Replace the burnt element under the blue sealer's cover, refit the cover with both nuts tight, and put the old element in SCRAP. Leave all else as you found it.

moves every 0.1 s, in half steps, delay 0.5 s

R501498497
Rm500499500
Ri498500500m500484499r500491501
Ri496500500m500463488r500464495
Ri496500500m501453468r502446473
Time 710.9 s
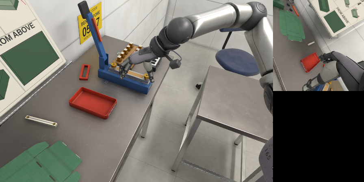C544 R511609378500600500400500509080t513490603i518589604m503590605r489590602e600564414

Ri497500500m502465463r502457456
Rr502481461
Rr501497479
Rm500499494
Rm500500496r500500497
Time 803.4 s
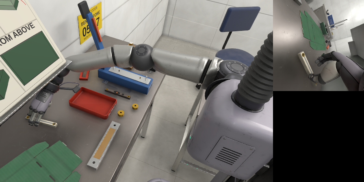C544 R427656366464593490484484403029t513518605i520560605m505559605r491534555e515600394

Rt501504500i500496500m500495500
Rt501505500i500496500m500495500
Rt501505500i500496500m500495500
Rt501501500i500496501m500500499
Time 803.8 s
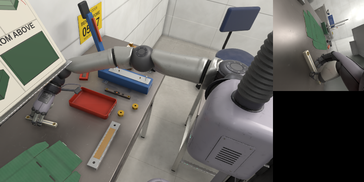C544 R428658367463593490484484403020t512522605i520556605m505554605r491534555e516601395

R499498498t501502499i500499500m500498499
R499494498t501508498i499498499m500496498
R501486497t502515495i499495497m500493497r500500498
R501478497t502519493i498493497m500491496
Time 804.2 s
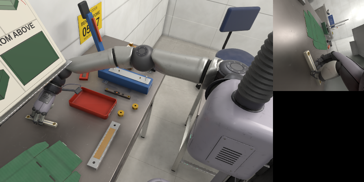C544 R428658367463593491484484403012t512526605i520552605m505549606r491534555e516601395

R502476499t502517494i499492497r500500498
R502480499t501513496i499493498m499493497r500500498
Rt501510497i499494498m499494497r500500498
Rr500500498
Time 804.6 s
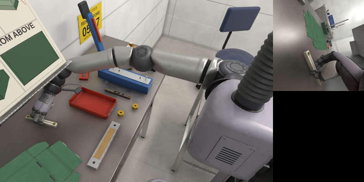C544 R428658367464593491484484403010t512527605i520551605m505548605r491534555e516601395

Rt502510497r500500498
Rr500500498
hold
Rr500501498
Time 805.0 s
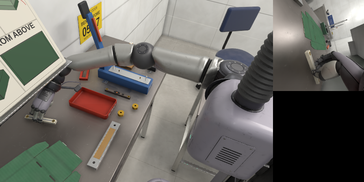C544 R428655367464593491484484403008t512529604i520551605m506548605r491534552e516599396

hold
hold
hold
Rr500501499
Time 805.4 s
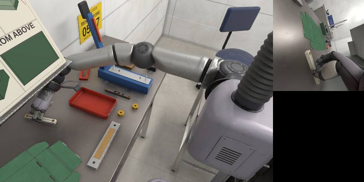C544 R428655367464593491484484403008t512529604i520551605m505548605r491534549e516599396

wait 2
R518488509
R536480523
R560466542
R579458557
R594454565
R600454569t502512496i499493498m499493497e596454600
R607458568496504502500t502514495i499492497e609458596
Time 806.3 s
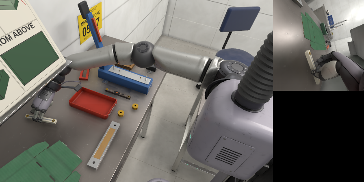C544 R429654368464593491484484403008t512529604i520551605m505548605r491536547e516598397

R609462569495508504500t502515494m499492496e617468590
R611466568495510507500i499491497e624476582
R613470567495510507500
R613472567495510507500t502515495
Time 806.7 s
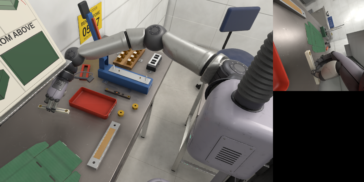C544 R442648378463592491484484403008t512529604i520551605m505548605r491536547e529588415

R613472567495510507500
R611472568495510507500
R611474568495510507500
R611474568495510507500
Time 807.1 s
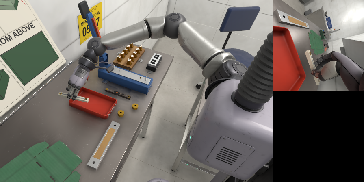C544 R459642389460591491480481404007t512529604i520551605m505548605r491536547e548583429

R610476571494510505500
R606478575495510504500
R601484584
R592488593498504501500
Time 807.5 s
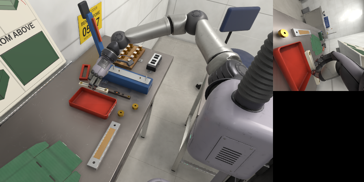C544 R474639399456589490476478405008t512529604i521551605m505548605r491536547e564583435

R585496597
R572512594
R562528581
R541540556
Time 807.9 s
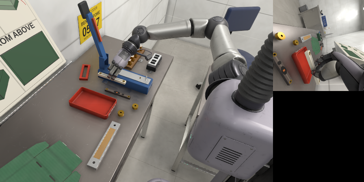C544 R491635411452587490472474408008t512529604i521551605m505548605r491536547e586588437

R524542531t502513496i498493497m500494497
R511532513t502510497i498494498m500495498
hold
R500506500
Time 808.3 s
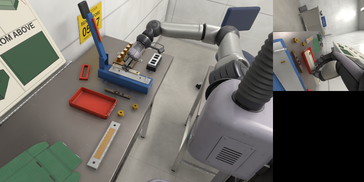C544 R505636427451587490471473408008t512529604i521551605m505548605r491536547e601596434

hold
hold
hold
hold
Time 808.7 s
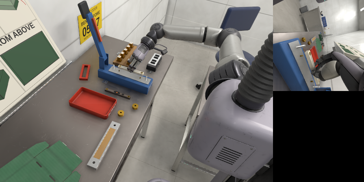C544 R508641431452587490471473408008t512529604i520551605m505548605r491536547e602597434

hold
R496498497
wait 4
R499502498503498501500
R500508500504498503500
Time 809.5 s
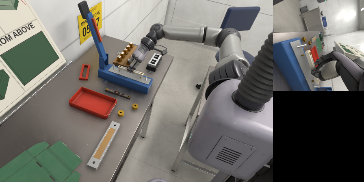C544 R508641431452587490471474408008t512529604i520551605m505548605r491536547e602597434

R500514500
R500518500
R499520498
R499520498t500510497
hold
Rt501511497i499493498
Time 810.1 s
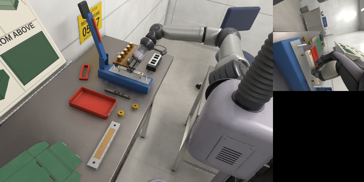C544 R507642431452587491471474408008t512529604i520551605m505548605r491536547e601597434

Rt502512496i499492497m500494497
Rt502514496i499491497m500493497
Rt502515495
hold
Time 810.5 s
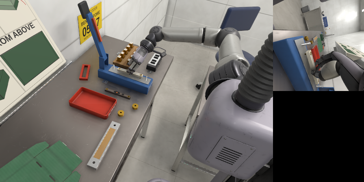C544 R507645432451587491472474408008t511529604i519551605m505548605r491536547e601597434

hold
R500502500
R502498499
hold
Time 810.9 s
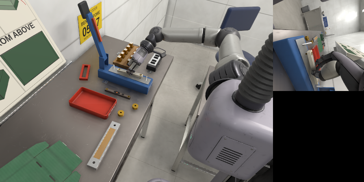C544 R507645432450586491472474408008t511529604i520550605m505548605r491536547e601597434

R502498499
R502500499
R502504499
R502506499
R502508499
hold
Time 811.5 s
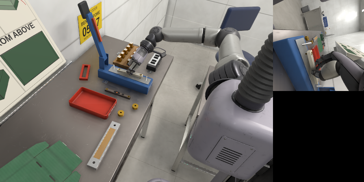C544 R507645432451587491472474408008t511529604i520551605m505548606r491536547e601597434

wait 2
R501502497
R502498499
R501496497
hold
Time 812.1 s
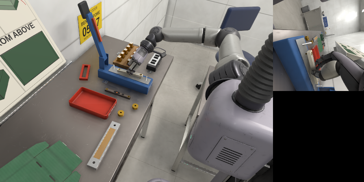C544 R507645432450586491472474408008t511529604i520551605m505548606r491536547e601597434

hold
hold
R501500497
R501504497
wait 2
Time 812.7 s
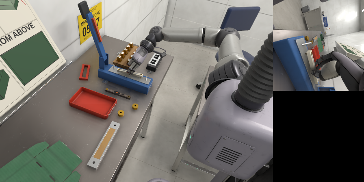C544 R507645432451587491472474408007t511529604i520551605m505548606r491536547e601597434

R501504497
hold
R500504496t503514495i498490496m500492496
hold
R501506497
hold
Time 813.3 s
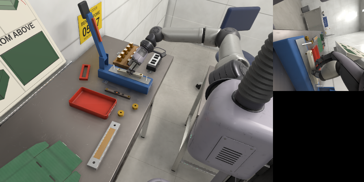C544 R507645432451586491472474408007t511529604i520551605m505548606r491536547e601597434

R501508497
hold
hold
hold
R501502497
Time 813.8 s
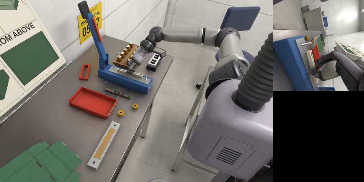C544 R507645432450586491472474408008t512528604i519550605m505547605r491536547e601597434

R501496497
R503496496501502497500
hold
R503496496500504500500
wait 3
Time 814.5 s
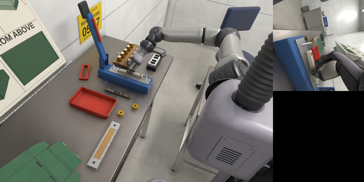C544 R507645432451587491471475408008t512528604i519550605m505547605r491536547e601597434

R502500495
R500502496
hold
R500502496
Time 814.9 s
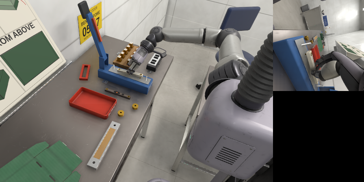C544 R507645432451587492470475408008t511528604i519550605m505547605r491536547e602597434

hold
R499502494
hold
hold
R501502493t504516495i499492497m499494497
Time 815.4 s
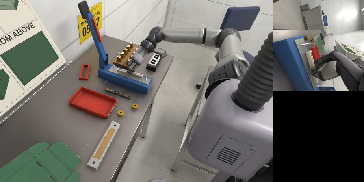C544 R507645432450587492470475408008t511528604i519550605m505547605r491536547e602597434

hold
R499502494
hold
R501500497t502511497i500495498m500496499
R502500499
R501502502
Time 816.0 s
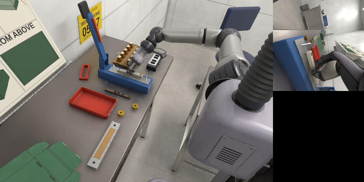C544 R507645431450587492470475408008t511528604i519550605m505547605r491536547e602597434

R501502502i499494498
hold
hold
hold
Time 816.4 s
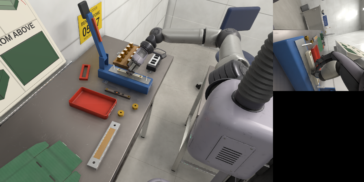C544 R507645431451587492470475408008t512528605i520550605m505547605r491536547e602597434

hold
Rt502508497i499495498m500497498
Rt501503499i500498499m500499499
Rt500499500i500501500m500501500
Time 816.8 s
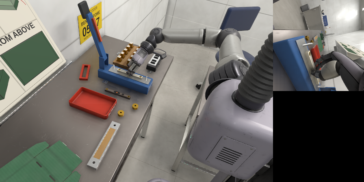C544 R507646431451587492470474408008t512528605i520551605m505547606r491536547e601597434

Rt500498500i500502500m500502500
Rt500497500i500503500m500504500
Rt500495500i500504500m500505500
Rt501487500i500512500m500514500r500499504
Rt501476499i500519500m500520500
Rt502473499m500519500r500499505
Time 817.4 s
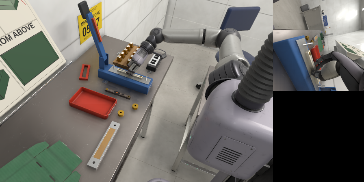C544 R507646431451587492470474408010t512527604i520552605m505548605r491536547e601597434

Rt502483499i500509500r500499504
Rt501494500r500499504
Rt500503501
Rt500505501m501500500
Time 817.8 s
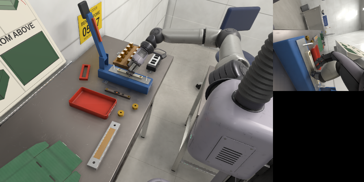C544 R507646431451587492470475408020t511523604i520557605m505555605r491535548e601597434

hold
R499496498t500503500
R498476496
R497454490
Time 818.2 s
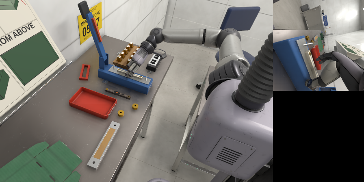C544 R507646431451587492470475408060t513500604i520573605m505573605r491534554e601597434

R493436463
R485434429
R477450393
R471470372
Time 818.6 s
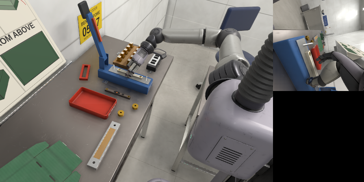C544 R507646431451587492470475408056t513505605i520573605m506573605r491534555e601597434

R468488357
R466494352
R467498349
R467498349
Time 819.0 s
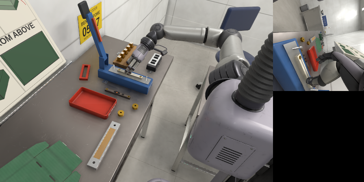C544 R507638427451587492470475408055t513506604i520573605m506573605r491534555e603598434

R468500349
R468500349e405444511
R467500349
R468498353
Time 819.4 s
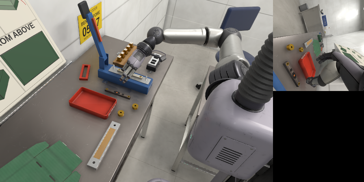C544 R501635404451587493470475408055t513506604i520573605m506573605r491534555e599595435

R473498377
R480498405500500500500e397396461
R488500426500498500500e422436469
R492500437e443496488
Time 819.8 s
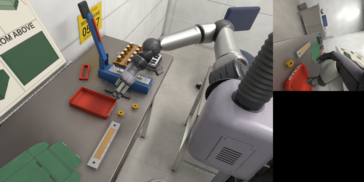C544 R497635384451587493469475408055t513506604i520573605m506573605r491534555e590589436

R491500440
R491500449496510497500
R490498461495524494500
R491498473491538491500
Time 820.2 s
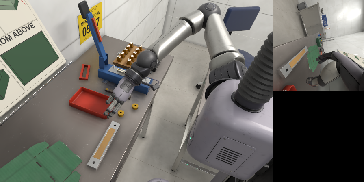C544 R492635363451587493469475408055t513506604i520573605m506573605r491534555e568571432

R492496484489546487500
R494496487488550488500
R493496490489550486500
R495496489489550486500
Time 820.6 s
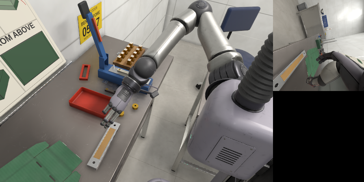C544 R491635354452587493469475408055t513506604i520573605m506573605r491534555e561578433

R496496491489550486500
R496498491489550486500
R497498490489550487500
R497498490489550487500
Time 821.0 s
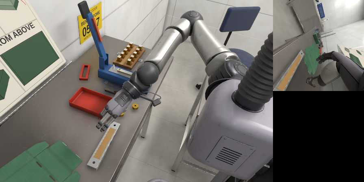C544 R490635352457590499447474420055t513506604i520573605m506573605r491534555e558586433

R496498491489550486500
R496498493489550486500
R496498493490548485500
R497500495490548485500
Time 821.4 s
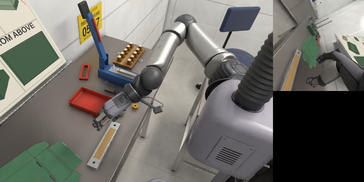C544 R489635351465593504426474438055t513506604i520573605m506573605r491534555e551587431

R496500493490548485500
R497500495490550485500e453504467
R497500495491550487500
R497500495489548487500
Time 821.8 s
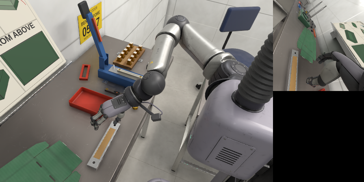C544 R489635350473596506410478462055t513506604i520573605m506573605r491534555e544587427

R497500495489548487500
R497500495489548486500
R497502495490550485500
R497512495490546485500
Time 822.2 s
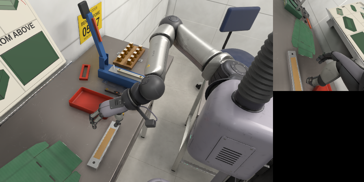C544 R489635349482598507403483484055t513506604i520573605m506573605r491534555e538586423

R497526495492542488500
R497552495493530490500e477534476
R498580496497518495500e481550485
R501590497
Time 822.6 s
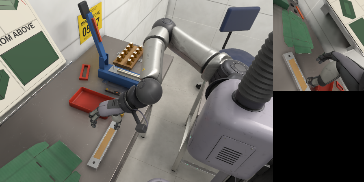C544 R489635348491599505401490511055t513506604i520573605m506573605r491534555e532587418

R502580499
R502558499
hold
hold
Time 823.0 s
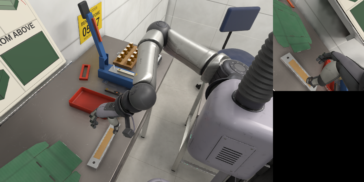C544 R488638348499600501406499534055t513506604i520573605m506573605r491534555e528588414

hold
R501500497
hold
Rt500501500i500499500m500499500
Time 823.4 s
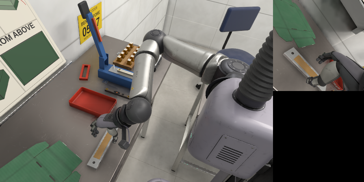C544 R488652348500600500407500537055t513506604i520573605m506573605r491534555e526596412

R499508498t500505500i500495500m500495500
R499520498500498500500
R500530500500496500500t500505500i500495500m500495500e503522501
R500534500500494500500t500504500i500495500m500495500
R500528500500494500500t500504500i500495500m500495500
R500516500t500504500i500495500m500495500
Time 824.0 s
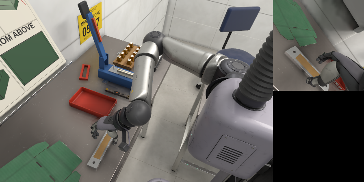C544 R488653348500600500407500537054t513506604i520573605m506573605r491534555e526596412

Rt500504500i500495500m500495500
Rt500504500i500495500m500495500
Rt500504500i500495500m500495500
Rt499500500i499500500m500499500
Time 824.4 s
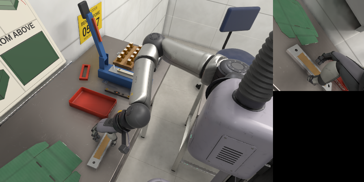C544 R488657348500600500407500536043t513512604i520567605m506567605r491534555e526599412

R501500497t500508498i499497499m500497498r500500499
Rt501517496i499493498m499493497r500500498
R499488498t502522494i499490497m499490496
R500470500i499490498r500500498
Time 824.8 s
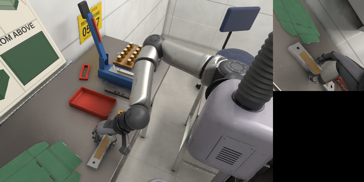C544 R488659348500600500406500534032t513516605i520560605m506561606r491534555e527600413

R501440506i499490498m500490497r500500498
R505414515r500500498
R509396536500498500500r500500498e538448537
R516394559500494500500
R517412567500484500500r500500498
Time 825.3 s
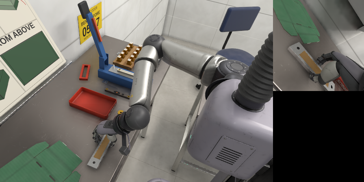C544 R488658348500600500406500534029t513518604i520559605m505559605r491534553e527600412

R516436564500470500500
R513462554500460500500r500501498
R511478550500452500500
R514486556500450500500
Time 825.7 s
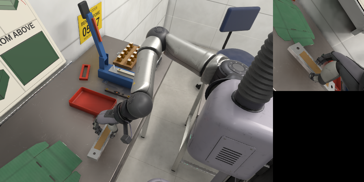C544 R489644352500600500406500533029t513518604i520559605m506559605r491534551e531592418

R515490566500450500500r500501499
R517492576500450500500
R519496584500448500500
R522496590500448500500
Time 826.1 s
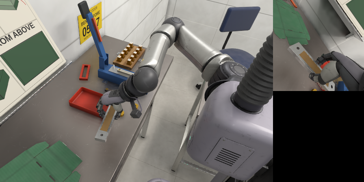C544 R491636362500600500401500516029t513518604i520559605m506559605r491535549e546588428

R521498594500448500500
R521498594501448502500
R520498595501448502500
R520498595501448502500
